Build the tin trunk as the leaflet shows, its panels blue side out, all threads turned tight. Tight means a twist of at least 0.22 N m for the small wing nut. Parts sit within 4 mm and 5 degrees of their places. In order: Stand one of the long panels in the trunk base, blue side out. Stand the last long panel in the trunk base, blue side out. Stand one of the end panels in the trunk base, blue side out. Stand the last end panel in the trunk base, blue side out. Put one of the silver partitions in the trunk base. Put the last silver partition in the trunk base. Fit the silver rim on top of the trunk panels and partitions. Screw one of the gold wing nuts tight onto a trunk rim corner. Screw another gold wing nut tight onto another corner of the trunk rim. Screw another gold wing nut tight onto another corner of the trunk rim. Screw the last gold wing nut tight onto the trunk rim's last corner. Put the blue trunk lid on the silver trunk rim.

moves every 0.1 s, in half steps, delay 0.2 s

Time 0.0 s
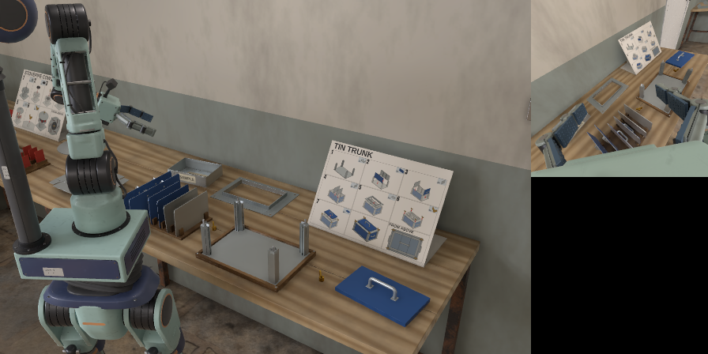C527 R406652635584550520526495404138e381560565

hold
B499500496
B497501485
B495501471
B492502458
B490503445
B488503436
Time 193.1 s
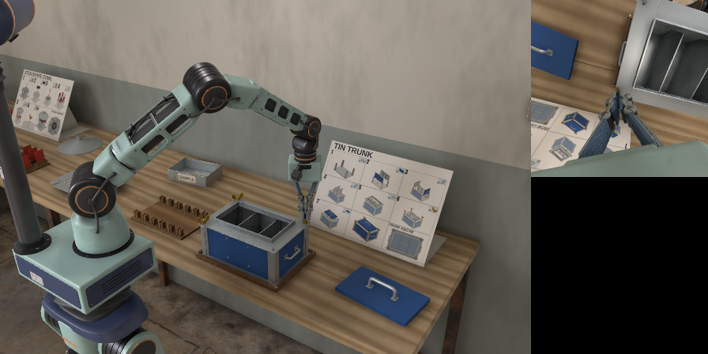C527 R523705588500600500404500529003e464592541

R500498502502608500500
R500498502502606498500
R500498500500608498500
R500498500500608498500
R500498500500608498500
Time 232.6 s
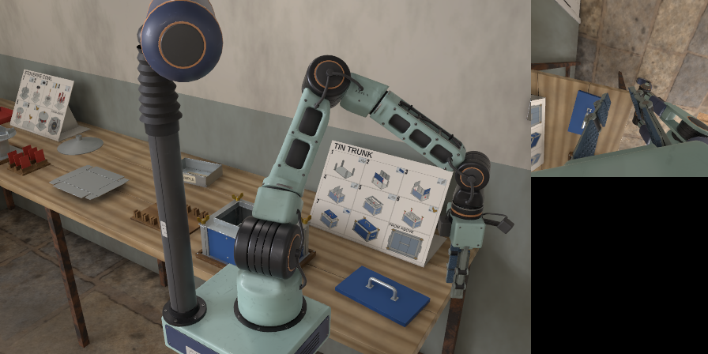C527 R607694487500600500489500401043e535583510

B502470499
B501472500
B502473500
B502474500
B502475500
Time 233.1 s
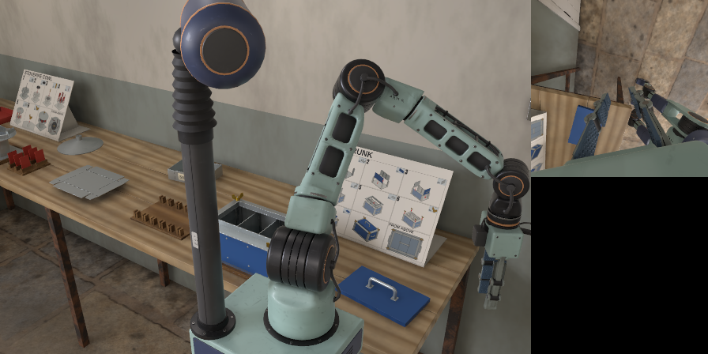C527 R621694478500600500489500401043e549583502

B502478500
B501480500
B501482500
B501484500
B501486500
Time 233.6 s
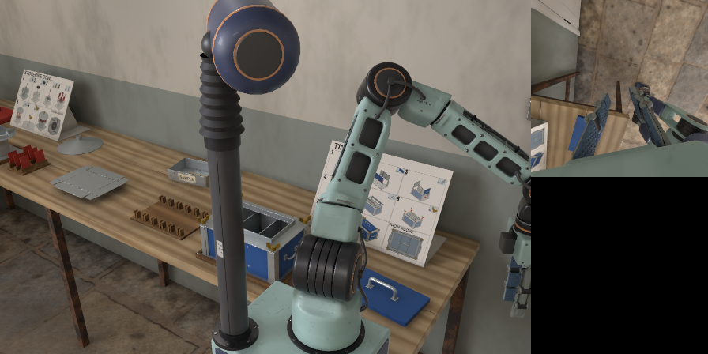C527 R632694472500600500489500401043e559583495

B501487500
B501489500
B501492500
B500494500
B500496500
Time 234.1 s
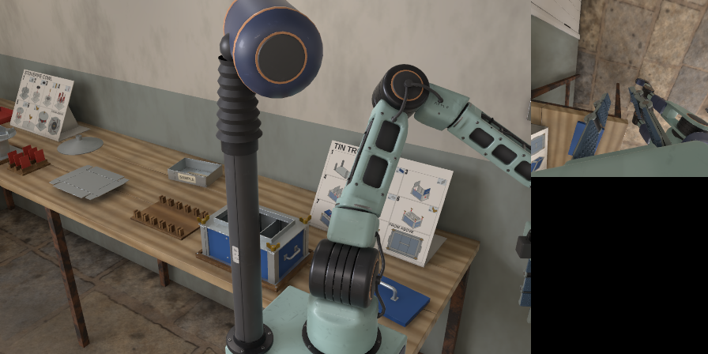C527 R638694468500600500489500401043e565583492

hold
hold
hold
hold
hold
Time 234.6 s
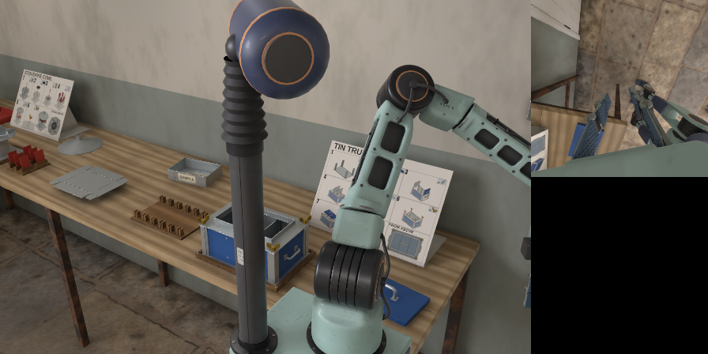C527 R639694468500600500489500401043e566583492

R490506530501478492500
R478512560504454485500
R465516584505438479500
R462518590507430477500
R460520590509428477500
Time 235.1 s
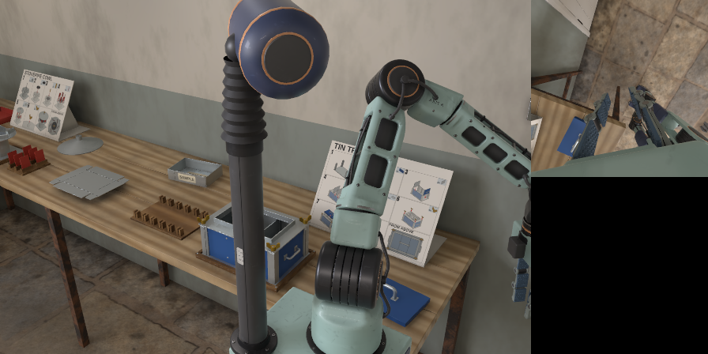C527 R635696479510599504518502402043e557578489

R456520589511428478500
R453520581516430482500
R450520578518430485500
R449516570518434487500e530484453
R445516570521434489500e531496474
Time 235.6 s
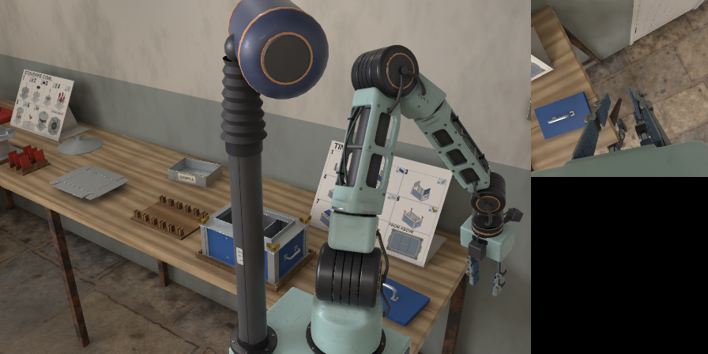C527 R622702502520595526576502435043e554568474

R442516564521436493500e531506494
R443516558522440495500e532514512
R441516557524440497500e536522523
R441516553522440501500
R442516548521442503500
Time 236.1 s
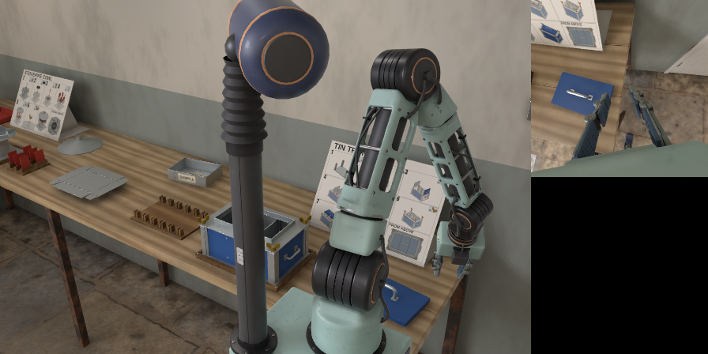C527 R606706519505586551599501489043e562570474

R440516545521444503500
R439514541519446505500
R436514537517446508500
R438514535517448510500
R438518533517450510500
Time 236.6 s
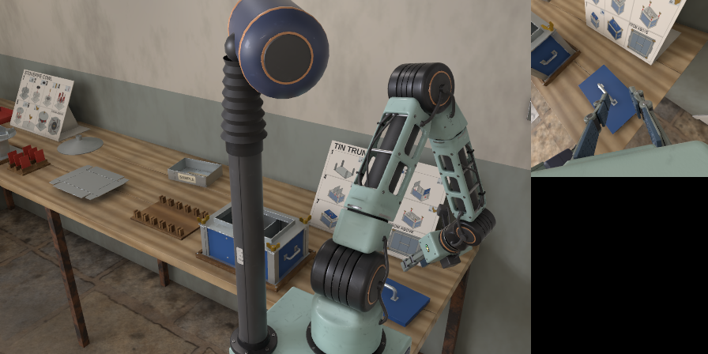C527 R590710531471575560591502541043e572579482

R440532530516454510500
R447546527513460508500
R470548516509476505500
R488542504502490502500e516542526
R496526501
